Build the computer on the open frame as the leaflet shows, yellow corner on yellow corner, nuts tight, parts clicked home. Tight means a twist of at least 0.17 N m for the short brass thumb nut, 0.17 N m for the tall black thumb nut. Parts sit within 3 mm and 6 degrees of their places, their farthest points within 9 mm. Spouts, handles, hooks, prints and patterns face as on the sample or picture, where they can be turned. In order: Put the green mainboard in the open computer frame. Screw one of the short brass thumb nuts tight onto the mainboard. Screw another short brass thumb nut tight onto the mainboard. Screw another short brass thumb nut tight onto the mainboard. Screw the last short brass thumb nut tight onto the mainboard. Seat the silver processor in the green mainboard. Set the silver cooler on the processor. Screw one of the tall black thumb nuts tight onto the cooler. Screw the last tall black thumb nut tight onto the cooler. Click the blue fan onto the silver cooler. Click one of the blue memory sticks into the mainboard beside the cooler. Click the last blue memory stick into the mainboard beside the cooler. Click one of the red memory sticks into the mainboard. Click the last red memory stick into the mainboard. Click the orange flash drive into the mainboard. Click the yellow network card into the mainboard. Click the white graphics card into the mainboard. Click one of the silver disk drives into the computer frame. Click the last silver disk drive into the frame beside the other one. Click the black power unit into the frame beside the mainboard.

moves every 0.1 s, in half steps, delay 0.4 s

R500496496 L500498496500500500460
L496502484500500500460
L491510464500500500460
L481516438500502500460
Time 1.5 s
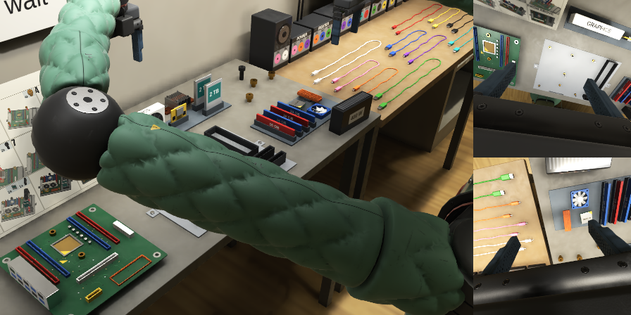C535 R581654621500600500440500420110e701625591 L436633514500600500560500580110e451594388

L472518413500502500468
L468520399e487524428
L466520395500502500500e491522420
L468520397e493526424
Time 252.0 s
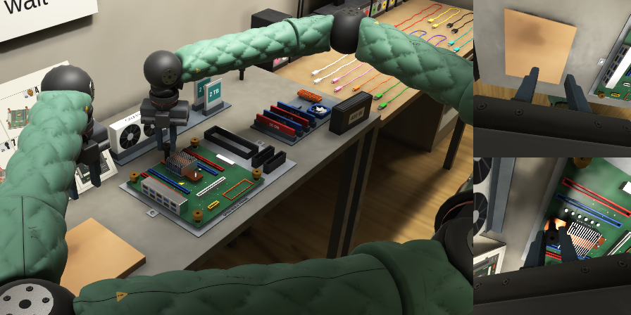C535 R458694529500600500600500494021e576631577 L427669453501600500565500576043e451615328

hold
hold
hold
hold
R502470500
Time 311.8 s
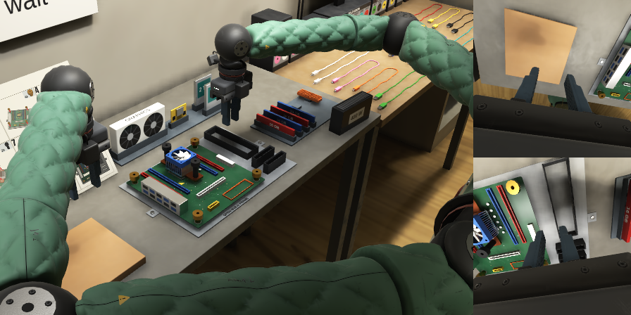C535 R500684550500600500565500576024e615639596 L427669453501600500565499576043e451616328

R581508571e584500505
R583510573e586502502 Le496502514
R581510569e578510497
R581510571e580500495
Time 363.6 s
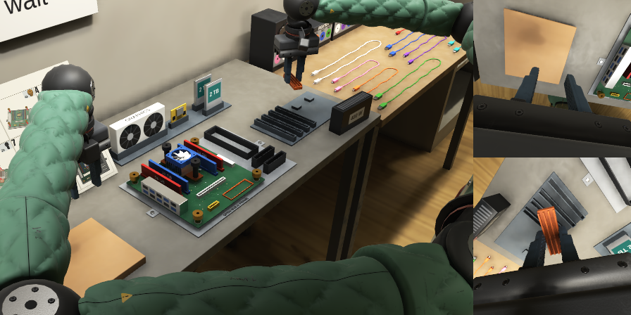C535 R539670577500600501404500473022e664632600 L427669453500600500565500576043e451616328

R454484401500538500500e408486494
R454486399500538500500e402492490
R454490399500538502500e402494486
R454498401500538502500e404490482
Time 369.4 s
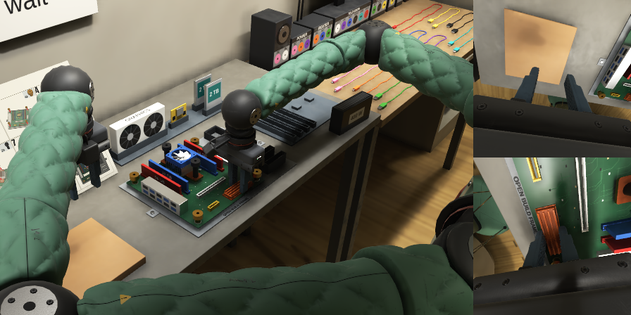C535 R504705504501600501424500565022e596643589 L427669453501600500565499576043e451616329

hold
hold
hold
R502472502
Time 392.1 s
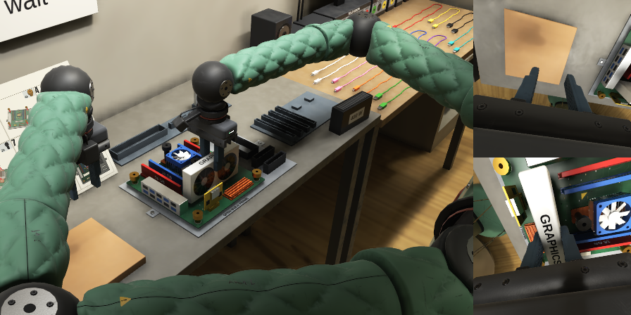C535 R487689504500600499423501564027e586636584 L427669453501600500565499576043e451617329

hold
hold
hold
hold
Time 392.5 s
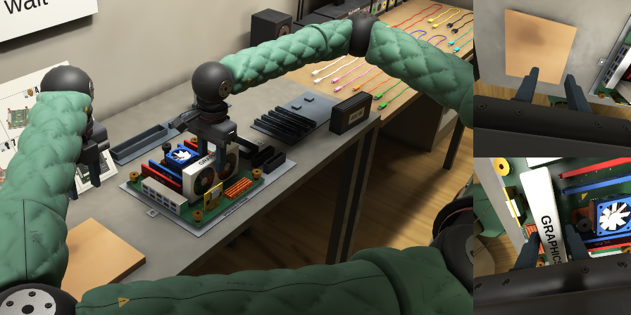C535 R487689504500600499423501564041e586636584 L427669453501600500565499576043e451617328

R502470500
R502444500
R504434504
R504440514
R503458540
R503476570
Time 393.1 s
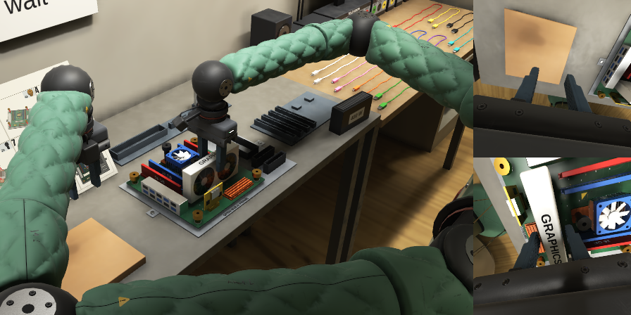C535 R487687504500600499423501564041e586634584 L427669453501600500565500576043e451617328

R502486594
R502492604500500500486
R502494606e538502517
R502496608
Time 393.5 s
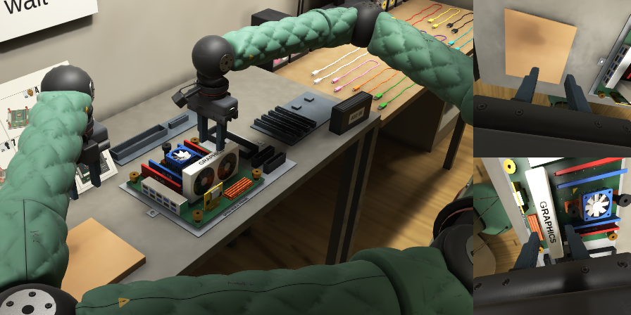C535 R487675508500600499423500564041e588629585 L427669453500600500565499576043e451617328

R502498606
R502498606
R502500606
R502502610
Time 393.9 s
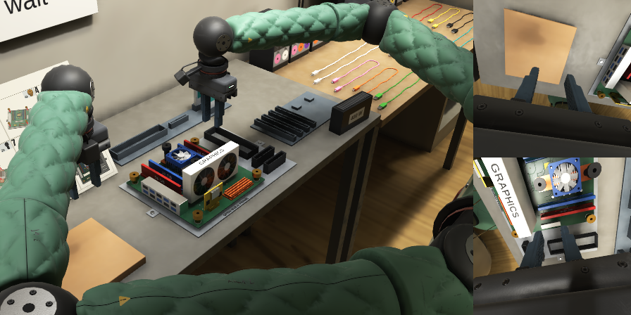C535 R487673530500600499423501564027e599629589 L427669453500600500565500576043e451617328

R502502608502502500500
R500502606
R500502604e500502500
R502504608
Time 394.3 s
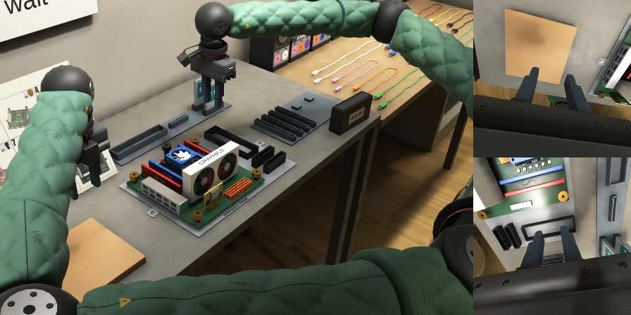C535 R486673554500600499423501564027e607630593 L427669453500600500565499576043e451617328

R502504606
R502508602
R503510578
R503510554
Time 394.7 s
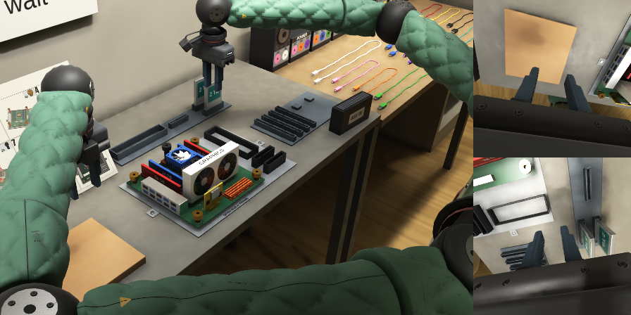C535 R486674578500600499424501565027e611630594 L427669453500600500565500576043e451617328

R502504526
R502498506
hold
hold
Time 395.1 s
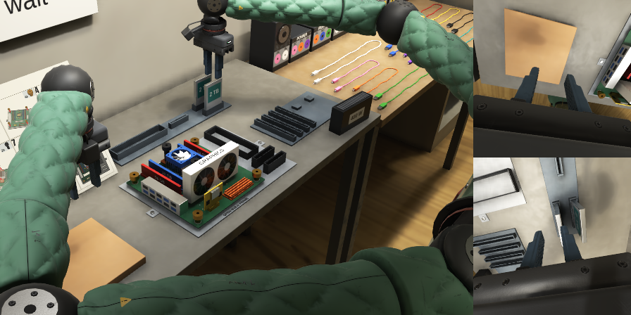C535 R485676597500600499424501565027e612631595 L427669453500600500565500576043e451617328

hold
hold
R502514500502500500500e484504496 Le494494516
R504530500
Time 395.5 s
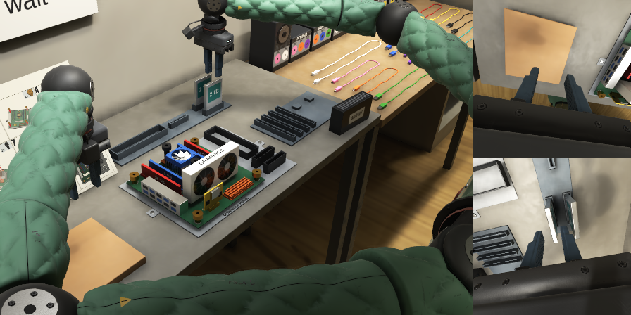C535 R485677602500600499424501565027e612632595 L427669453500600500565500576043e451617328

R504542500
R504548500
R502538500
R502526500
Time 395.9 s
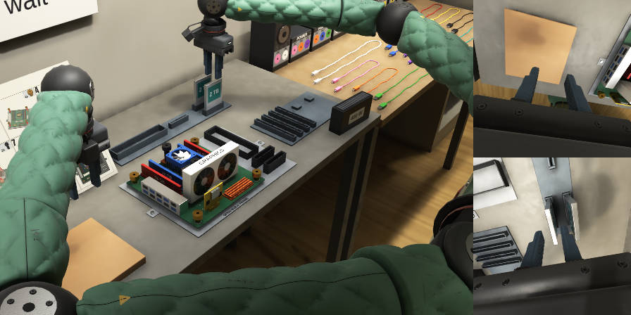C535 R485680602500600500424500565027e612631595 L427669453501600500565500576043e451617328

R504512500
hold
hold
R502496500500500500472
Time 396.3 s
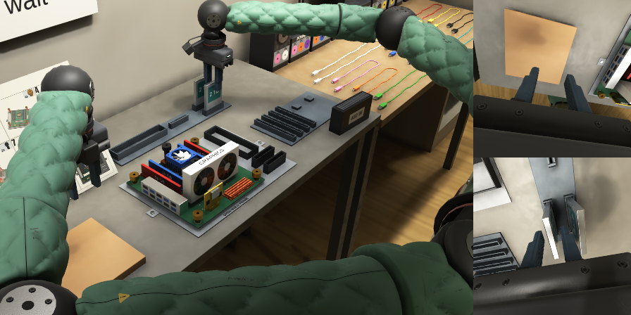C535 R485689602500600500424500565027e613635595 L427669453501600500565500576043e451616328

R502498500
hold
hold
hold
hold
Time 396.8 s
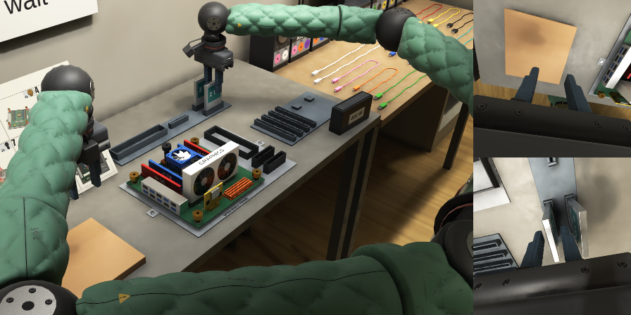C535 R485690602500600500424500565027e613636595 L427669453500600500565500576043e451616328

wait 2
R502476500
R504456498
R508444488
R516444474
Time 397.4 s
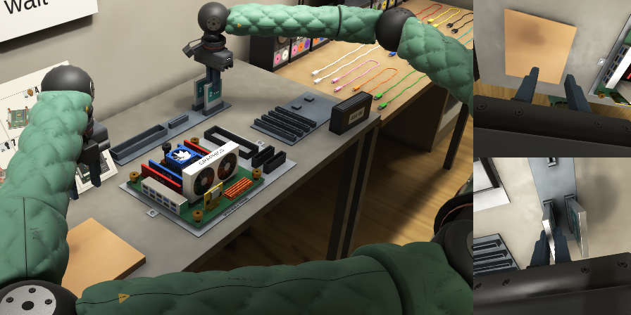C535 R485690602500600500424500565008e613636595 L427669453501600500565500576043e451616328

R529454451
R541472429
R548484415
R550490411500500500500e522498504
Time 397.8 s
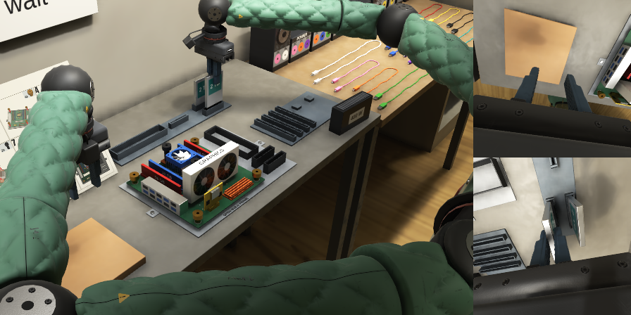C535 R486682601500600500424500565008e613633595 L427669453501600500565500576043e451616328

R550494409 Le496502514
R550494407
R550494407
R552502409
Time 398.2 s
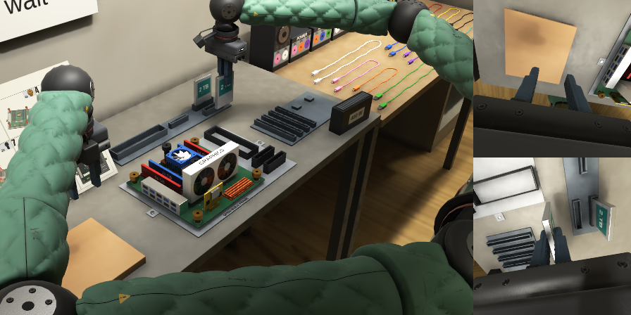C535 R495676585500600501424499565008e620631597 L427669453500600500565499576043e451616328

R552502409
R550504407
R550506411
R545508417
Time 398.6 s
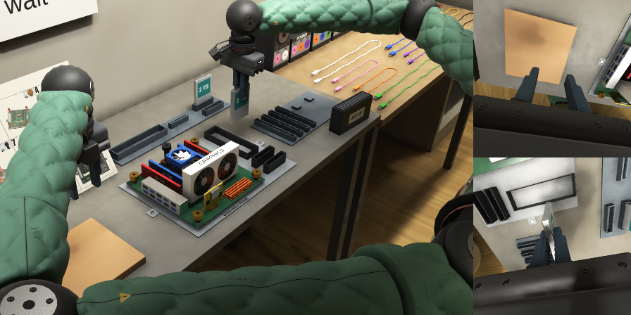C535 R504676567500600501424499565008e627629598 L427669453501600500565500576043e451616328

R535514437
R523518458
R512512482
hold
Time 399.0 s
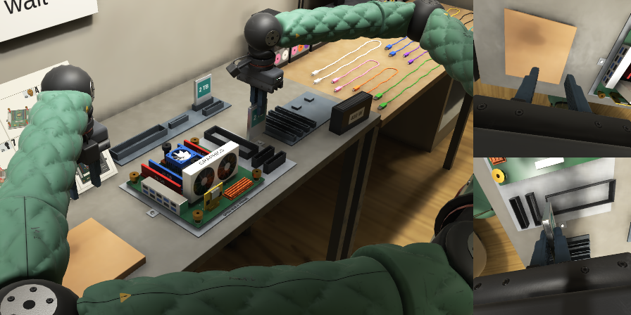C535 R516677546500600501424499565008e631631599 L427669453501600500565499576043e451616328

hold
hold
R502500500
R502504500
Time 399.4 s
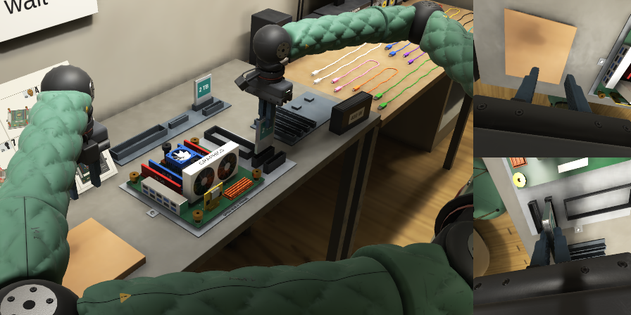C535 R520681538500600501424500565008e631632599 L427669453501600500565499576043e451616328

R502508500498500502500
R502508500
R502508500
R502508500
R502508500
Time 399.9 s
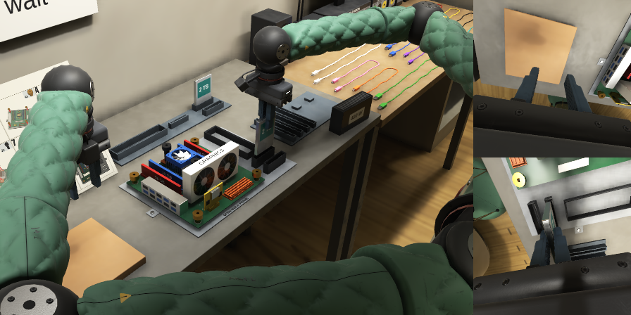C535 R520682538500600501424500565008e631633599 L427669453500600500565500576043e451616328

R504508500
R504508500
R502508500
R502508500
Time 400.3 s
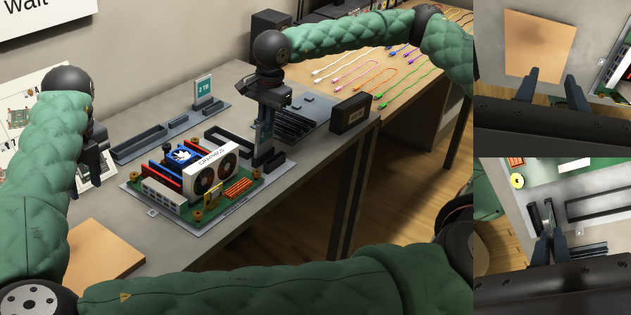C535 R520684538499600500424500565008e631634599 L427669453501600500565500576043e451616328

R502508500e490504498
R502508500e492502498
R502508500
R504510500
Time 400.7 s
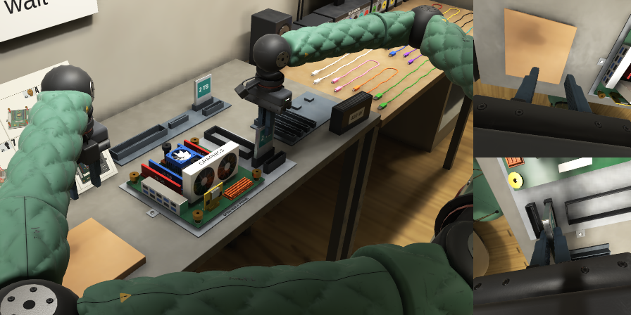C535 R520687538499600500424500565008e631636599 L427669453501600500565500576043e451616328

R504508500
hold
R502498498
hold
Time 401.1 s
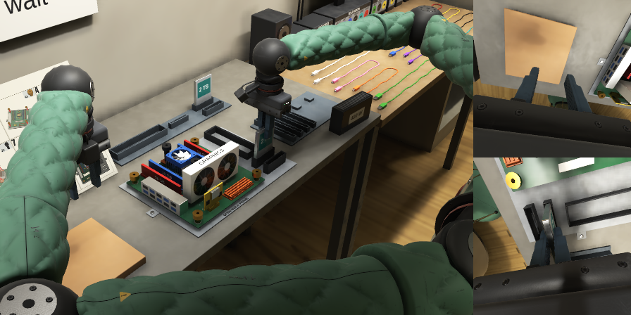C535 R520689538499600500424500565008e631636599 L427669453501600500565499576043e451615328

hold
R502502500
R502506500
R502508500
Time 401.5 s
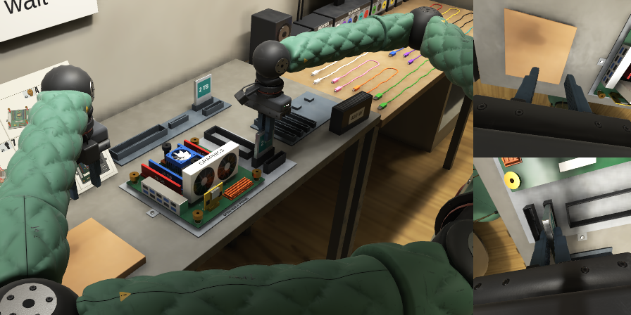C535 R520690538499600500424500565008e631637599 L427669453501600500565500576043e451615328

R502514500
R502518500
R502520500
hold
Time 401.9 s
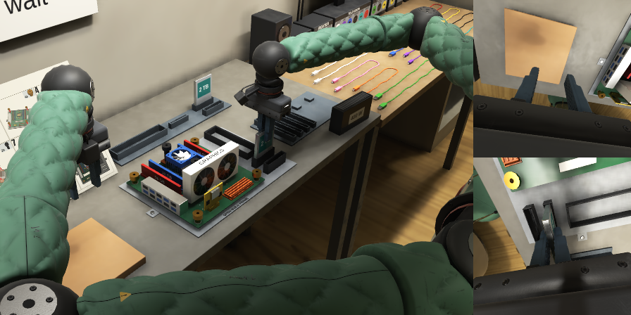C535 R520691538500600500424500565008e631637599 L427669453500600500565499576043e451615328

hold
R504510500
R504502500498498500511
R504500500
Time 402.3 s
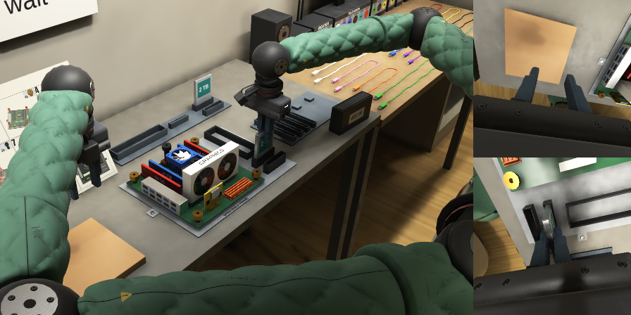C535 R520691538500600500424500565008e631637599 L427669453500600500565499576043e451615328

R504500500500500502500
R504496498500500502500
hold
hold
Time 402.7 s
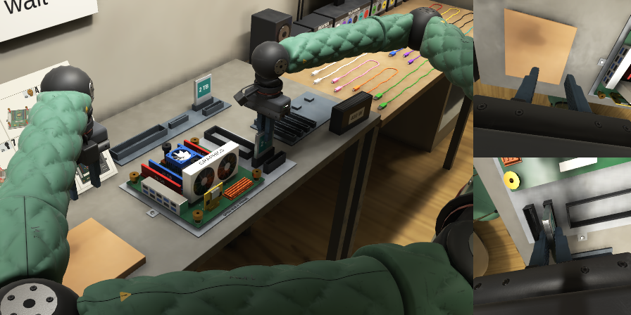C535 R520691538500600500424500564019e631637599 L427669453501600500565499576043e451616329

hold
hold
R502472500
R502444500
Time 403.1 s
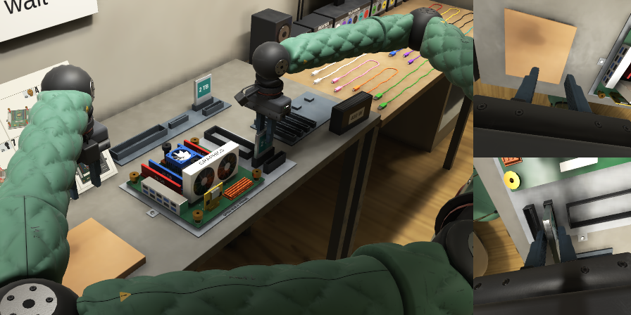C535 R520691538500600500424500564019e631637599 L427669453500600500565500576043e451615328

R500428504
R496424512e490466498
R481438536
R467458559
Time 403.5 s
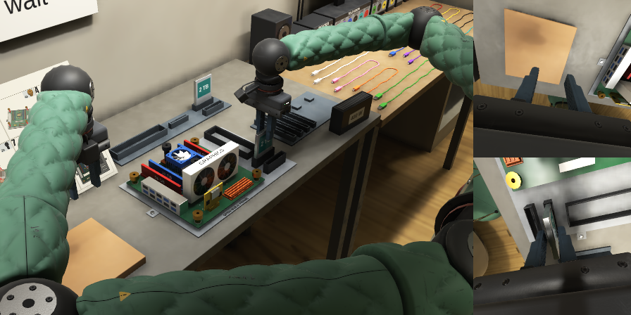C535 R520687538500600500424500564019e631636599 L427669453501600500565500576043e451615328

R457474579
R452484587500500500508
R450490591
R450494589
